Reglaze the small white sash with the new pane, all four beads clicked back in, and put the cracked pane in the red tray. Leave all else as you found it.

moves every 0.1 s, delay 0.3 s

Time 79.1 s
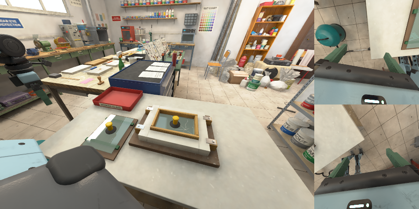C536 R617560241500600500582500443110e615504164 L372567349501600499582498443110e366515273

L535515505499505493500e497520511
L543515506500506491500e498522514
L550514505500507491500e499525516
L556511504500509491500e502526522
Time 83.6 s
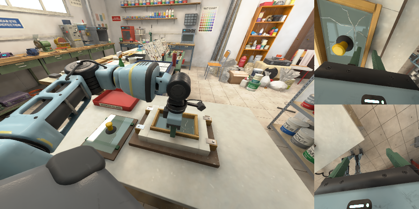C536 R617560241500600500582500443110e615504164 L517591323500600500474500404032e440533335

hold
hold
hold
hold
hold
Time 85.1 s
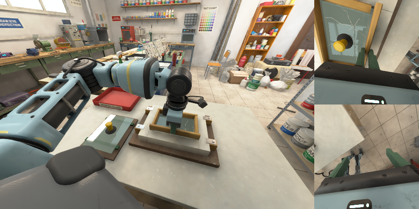C536 R617560241500600500582500443110e615504164 L516586320500600500474500404011e440531334

L500505499
hold
hold
L500501500500500500520
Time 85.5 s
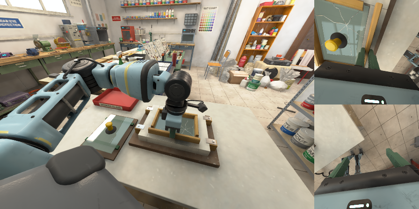C536 R617560241500600500582500443110e615504164 L515588317500600500474500404011e440532334

hold
hold
hold
L500495500
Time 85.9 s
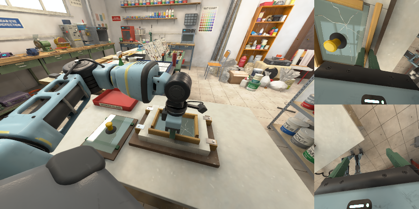C536 R617560241500600500582500443110e615504164 L515589317500600500474500404020e440532334

L500486500
L501477504e500486497
L504472512
L507477525
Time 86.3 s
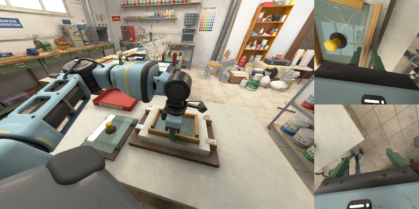C536 R617560241500600500582500443110e615504164 L515587317500600500474500404031e440532334

L511490538
L513500547
L513502549e512502500
L513502546
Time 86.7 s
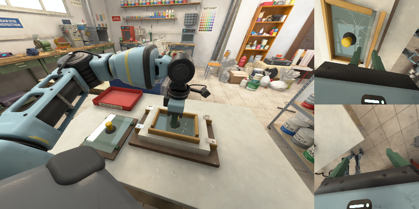C536 R617559241500600500582500443110e615504164 L518577328500600500474500404031e441527333

L512502544
L510503536
L507501526
L504501515
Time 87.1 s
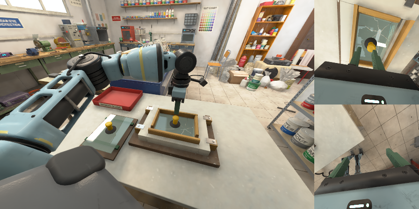C536 R617560241500600500582500443110e615504164 L523577346500600500474500404031e446528333

L502500506
hold
hold
hold
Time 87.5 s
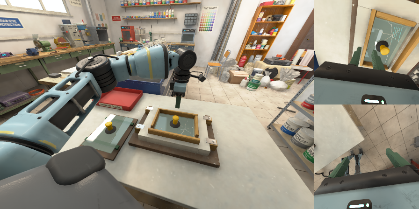C536 R617560241500600500582500443110e614504164 L526578355500600500474500404031e452530333

hold
L500509501
L500518501
L500524501e498507502
L500524500
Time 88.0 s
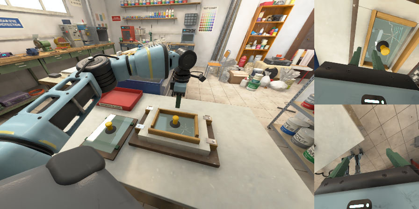C536 R617560241500600500582500443110e615504164 L526578356500600501474501404031e452530333

L500521500
L500515500
L500507500
L500502500
